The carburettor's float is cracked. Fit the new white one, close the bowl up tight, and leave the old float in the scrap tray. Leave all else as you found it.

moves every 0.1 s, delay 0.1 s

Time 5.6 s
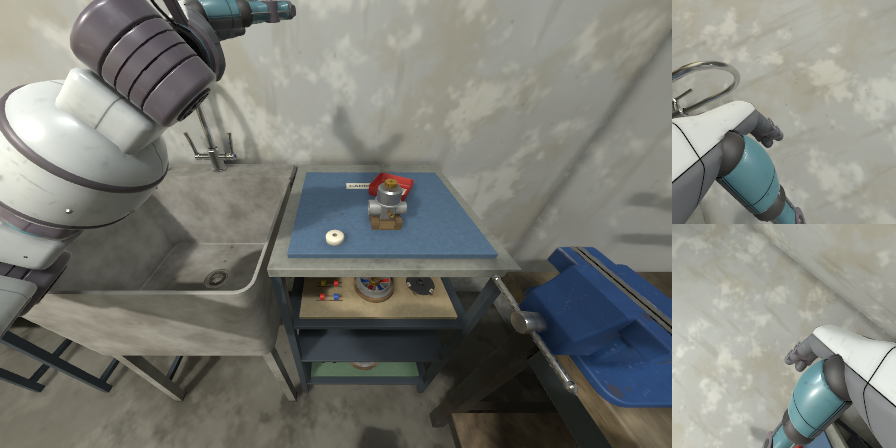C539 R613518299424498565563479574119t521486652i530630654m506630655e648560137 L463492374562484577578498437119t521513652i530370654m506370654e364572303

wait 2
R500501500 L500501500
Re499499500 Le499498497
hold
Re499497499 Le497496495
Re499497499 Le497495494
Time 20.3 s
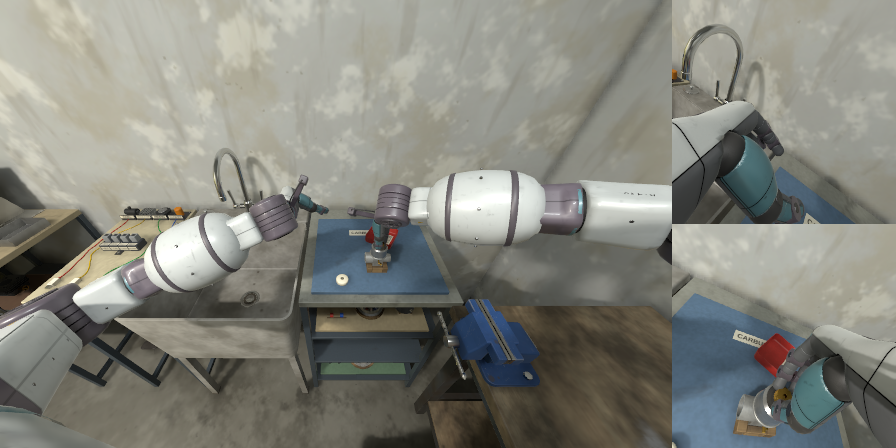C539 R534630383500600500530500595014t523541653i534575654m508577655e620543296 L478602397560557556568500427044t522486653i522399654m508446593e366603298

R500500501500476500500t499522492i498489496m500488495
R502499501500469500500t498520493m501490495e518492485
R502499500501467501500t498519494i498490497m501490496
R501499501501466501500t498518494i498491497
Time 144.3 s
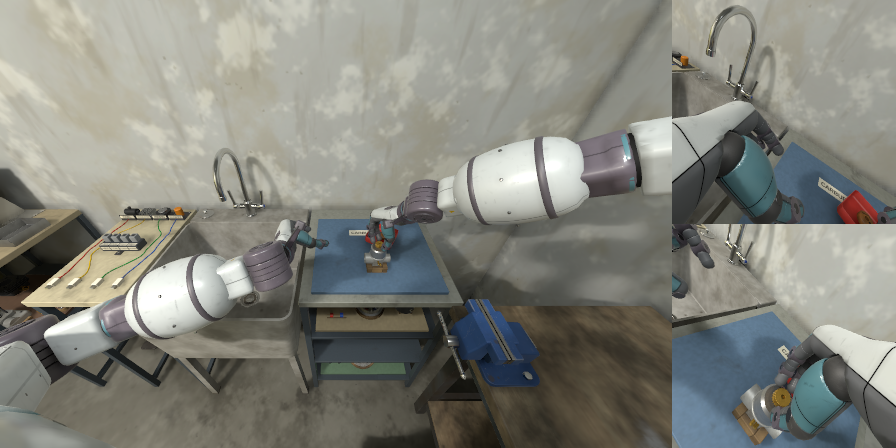C539 R534630382500600500461500592029t522533653i533583655m509583654e617514293 L479618376562557554566499425045t521487653i521397655m509445592e359608285

hold
hold
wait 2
R499500500
hold
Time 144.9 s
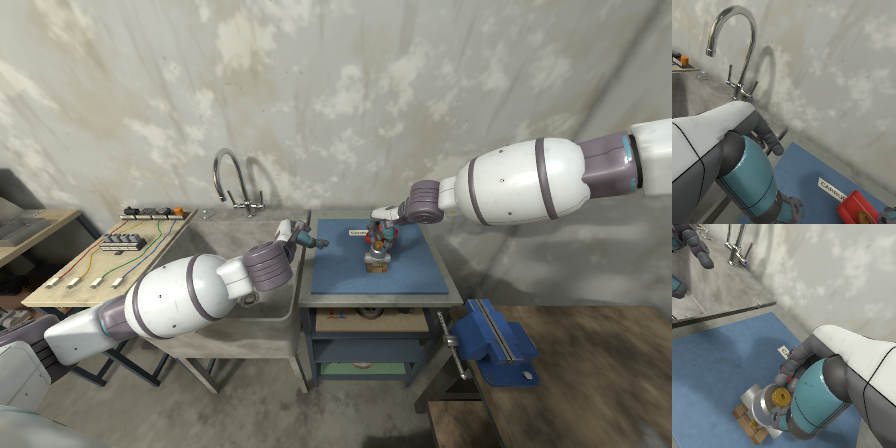C539 R534630382500600500461499592029t522533653i533583655m509583654e617514293 L479618376562557554566499425045t521487653i521397655m509445592e359608285

hold
Re502504500
R500501500500501500500t500503500i500496500m500497500e505508499
R500501500t500504500i500495500m500496500e506511499
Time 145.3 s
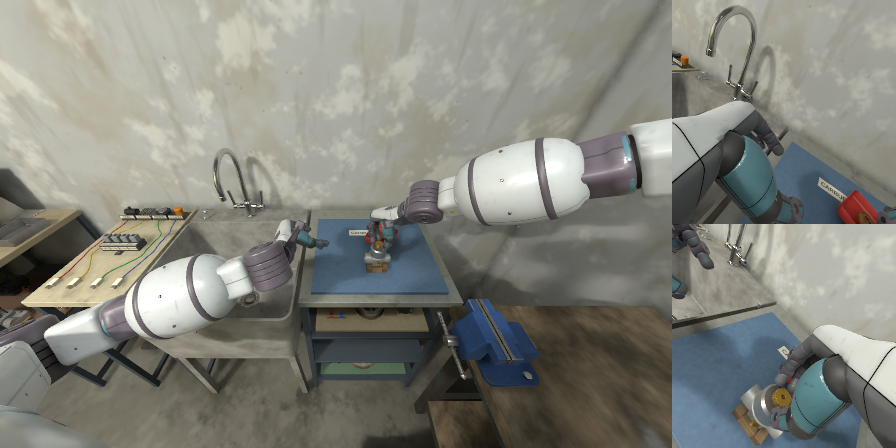C539 R534630382500600500461499592029t522533653i533583655m509583654e617515293 L479618376562557554566499425045t521487653i521397655m509445592e359608285

R500499501500502500500i500495500m500496500e506511498
Rt500503500i500495500m500496500e506511498
R500500500500502500500t500498500i500495500m500496500e506511498
R500502499500503500500i501500500m500496500e506513499
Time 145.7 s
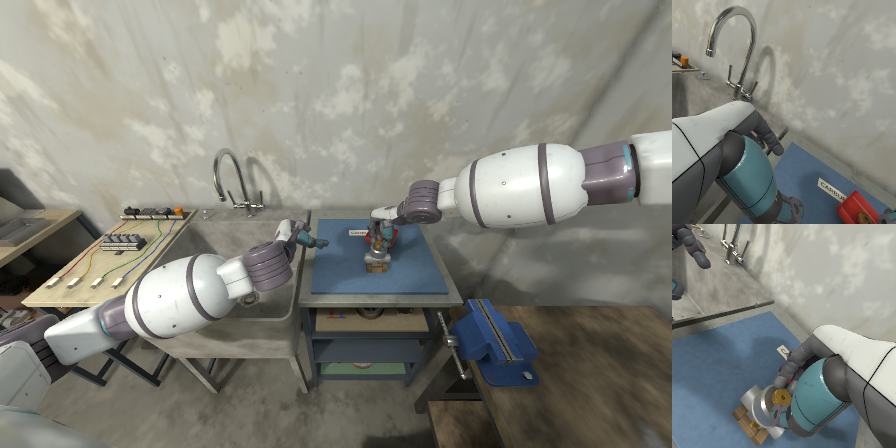C539 R534630383500600500463500593021t522536653i533577655m509579654e620519292 L479618377562557554566499425045t521487653i521397655m509445592e359608285

R500500500500508500500t500503499i500498499m499500500e508518498
R500501500500522500500t501510498i499495498m500498498e508531500
R501501500500536500500t501516497i499492498m500495498
R500501500500545499500t502515496m500493497
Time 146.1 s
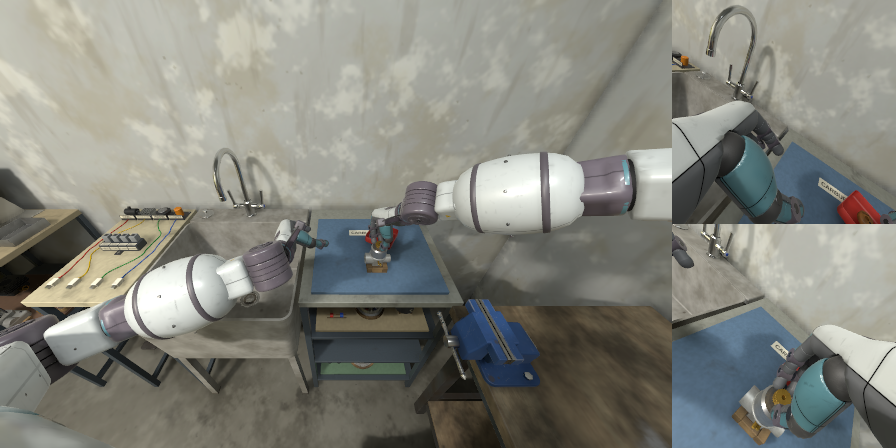C539 R534630382499600500486500599018t521538652i534575654m509577654e622531293 L479618376562557554566499425045t521487653i521397655m509445592e359608285

R498500501500549499500i498492498
R498501502499552499500t502514496i498491497m499492497
R499501501499553499500
R499501501499552498500e452503529
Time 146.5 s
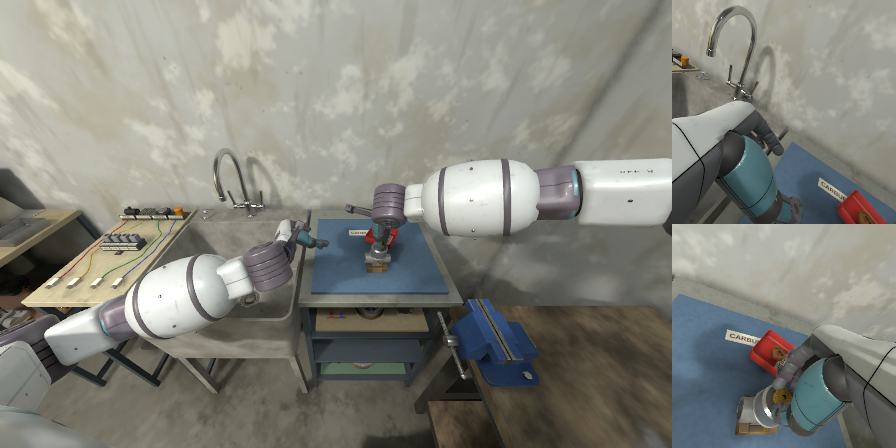C539 R534630383498600500557501582016t521539653i534574654m509576654e609536303 L479618376562557554566499425045t521487653i521397655m509445592e360608285

R499500501499552498500e450502527
R499500501499553498500
R499501500498553498500
R500501500498552499500e462514516
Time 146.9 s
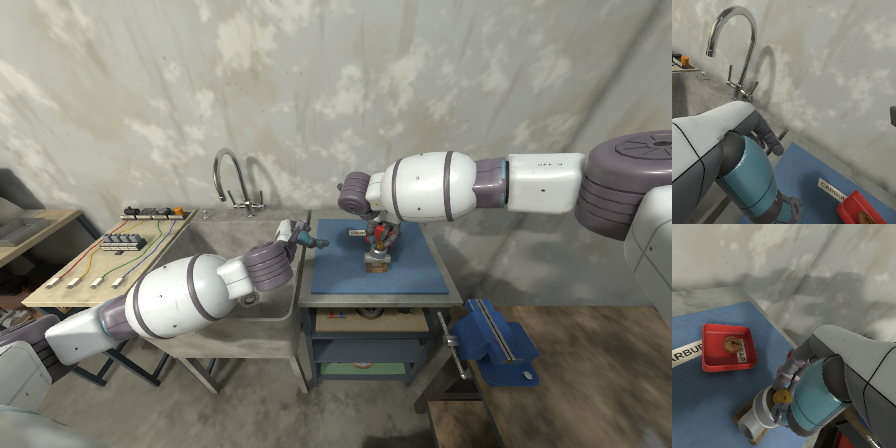C539 R534630384499600501599501517016t521539653i534574654m509576654e591541313 L479618377562557554566499425045t521487653i521397655m509445592e360609285

R500501499498552499500e462500514
R500500499499552499500e466499512
R499500500499552499500e474505508
R500500501499552500500
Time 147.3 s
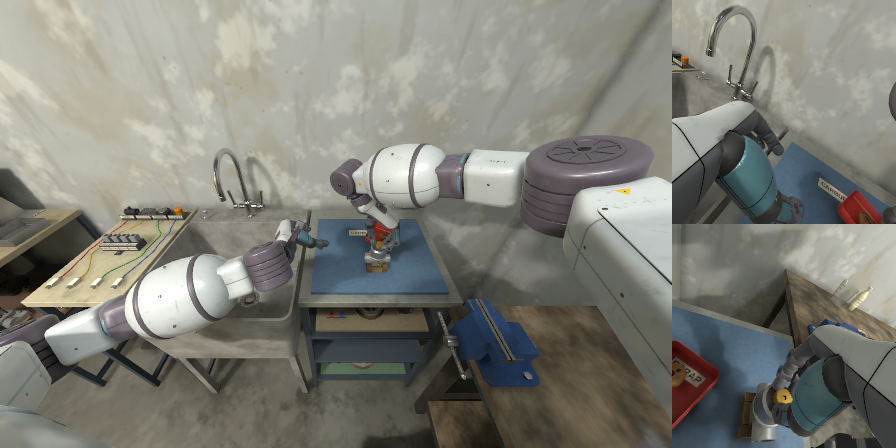C539 R534630383500600501587501451016t520538653i534574654m509576654e580541317 L479618376562557554566499425045t521487653i521397655m509445592e359608285

R500500500499552500500
R501500500499552500500t507514496i498494498
R501500500499552501500
R501500500499552501500t510514497i498494498e523511493
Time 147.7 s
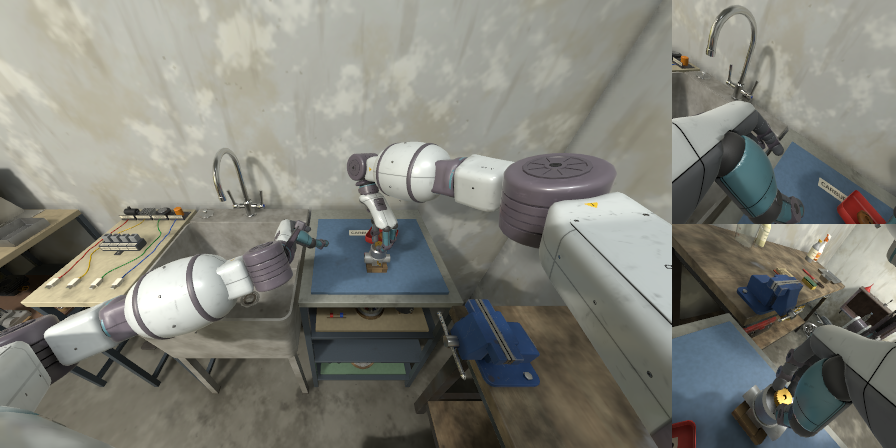C539 R534630383501600501517501401015t518539652i534572654m509578654e579550317 L479618376562557554566499425045t521487653i521397655m509445592e359608285

R501500500499552501500
R501499500499539501500i500499500m500488496
R500499500500518501500t501512496m499487495
Rt500510497i500498500
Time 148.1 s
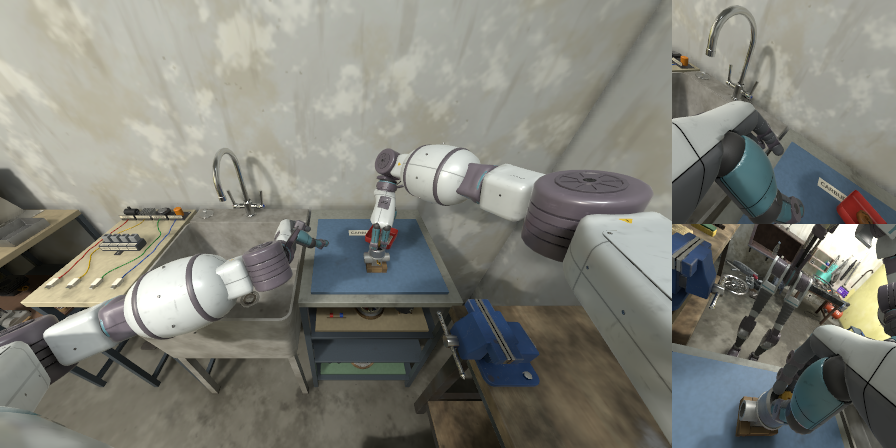C539 R535630383500600500455500411011t525542652i533568653m510580655e589552313 L479617376562557554566499425045t521487653i521397655m509445592e359608285

hold
Rt498509498m499488496
Rt499504499i500501500m500494498
R498500501500500500500t499500500m501500500
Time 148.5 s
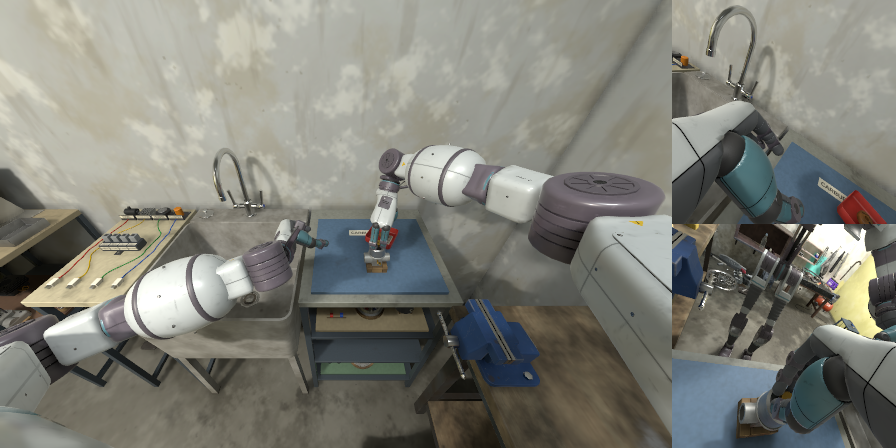C539 R535630383500600500453500411009t525542652i533566652m509579655e590552313 L479618376562557554566499425045t521487653i521397655m509445592e359608285

R498501501i500502501m500501500
Rt500500499i500502500
R499501501501498500500t499500499i500502500m499500499
Rt499499500i500503500m500501500
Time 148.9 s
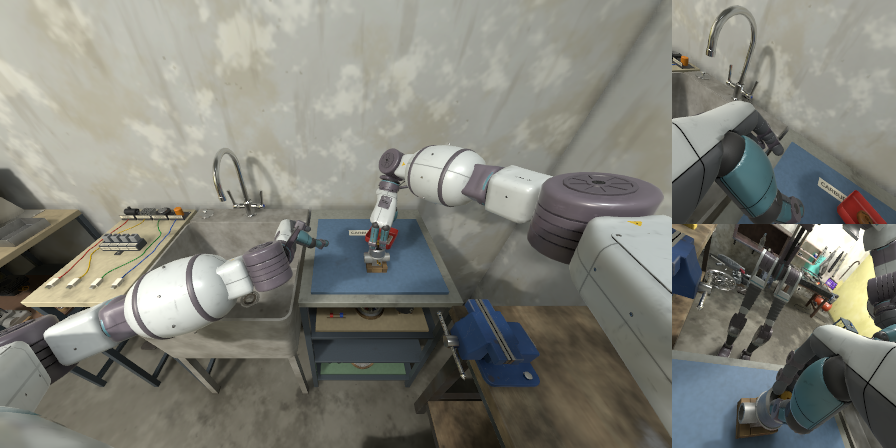C539 R535630383500600500453500412013t526541652i533568653m509581655e590552313 L479618376562557554566499425045t521487653i521397655m509445592e359608285

R499493500t498494500i501508500m500505499
R500482500t496487501i501518501m500509499
R504469499t496484501i501523501m500510500
R511461497t497486501i500518501m500510500
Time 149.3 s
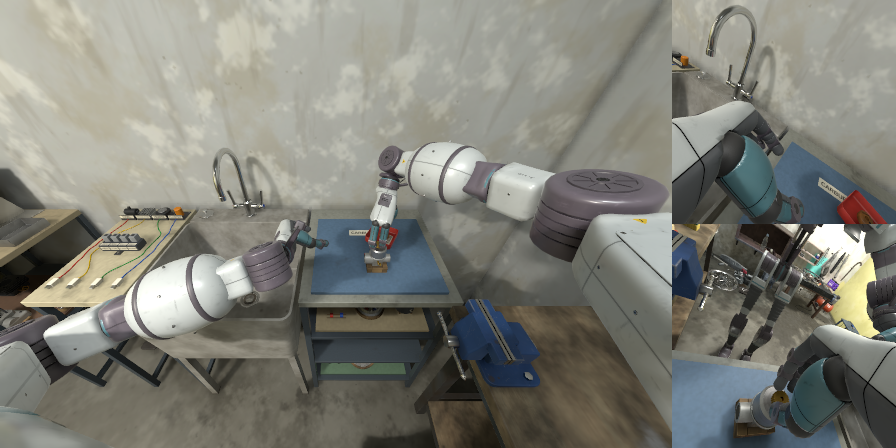C539 R535624383500600501454501411032t524532653i534582653m509588654e591548312 L479618376562557554566499425045t521487653i521397655m509445592e359608285

R520459495t499488500i500512501m500509500
R529461494m500507500
R529469494t500496500m500503500
R523477495
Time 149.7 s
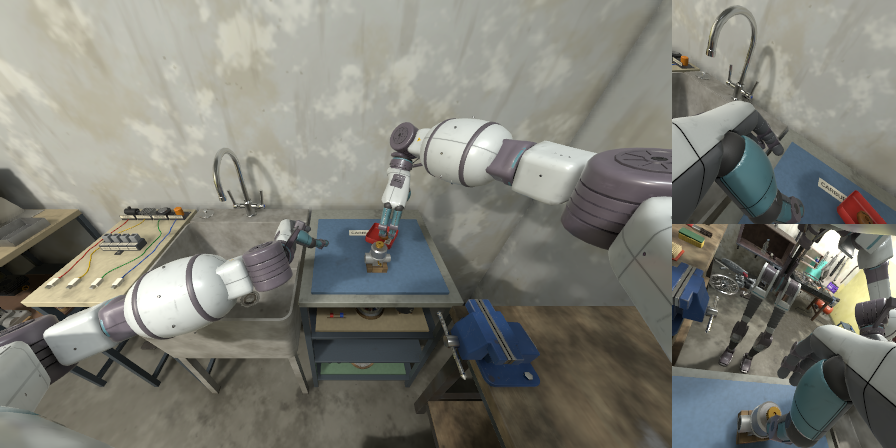C539 R544607381500600501454501411059t522519653i534598655m509598654e600540308 L479618376562557554566499425045t521487653i521397655m509445592e359608285

R514487497
R505494499
R500499500
hold
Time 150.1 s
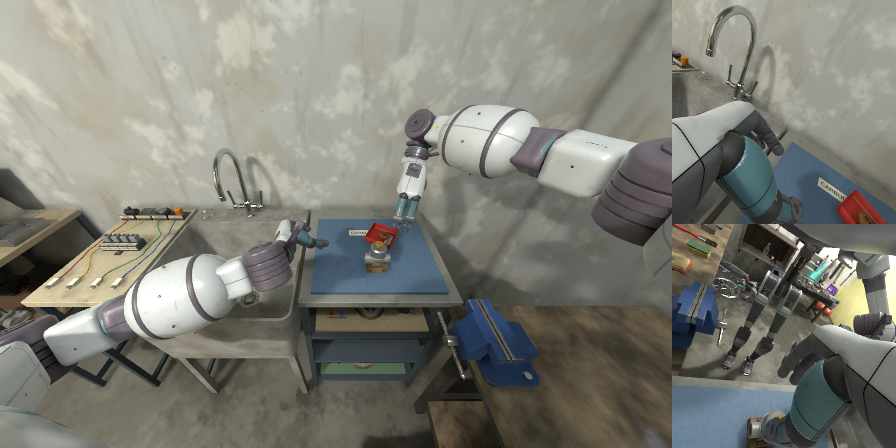C539 R549602380500600501454501411060t522518653i534598655m509599654e603538307 L479618376562557554566499425045t521487653i521397655m509445592e359608285

hold
hold
hold
hold
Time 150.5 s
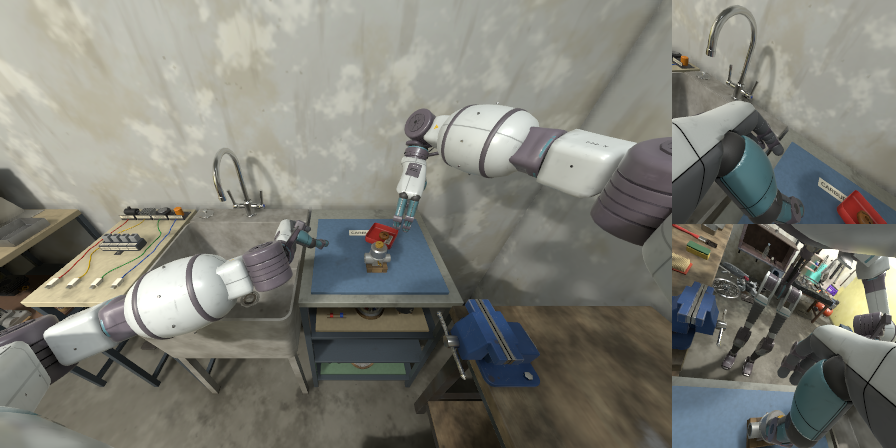C539 R549602379500600501454500411060t522518653i534598655m509599654e603538307 L479618376562557554566499425045t521487653i521397655m509445592e359608285

hold
hold
hold
hold
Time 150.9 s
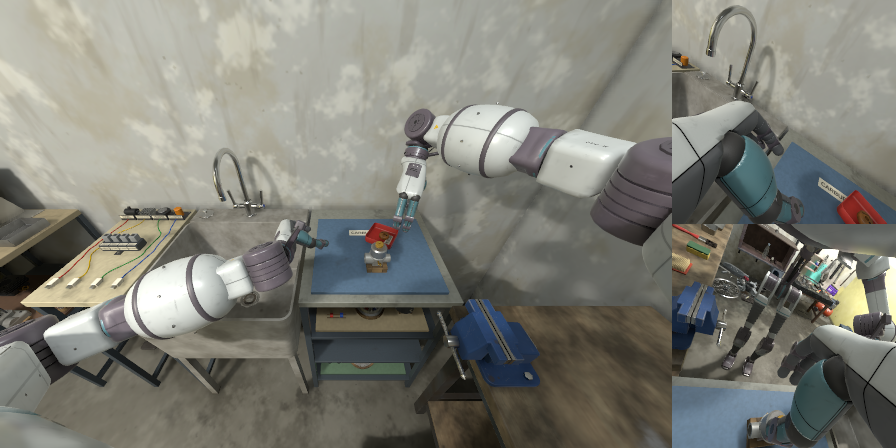C539 R549602380500600501454500411060t522518653i534598655m509599654e603538307 L479618376562557554566499425045t521487653i521397655m509445592e359608285

done
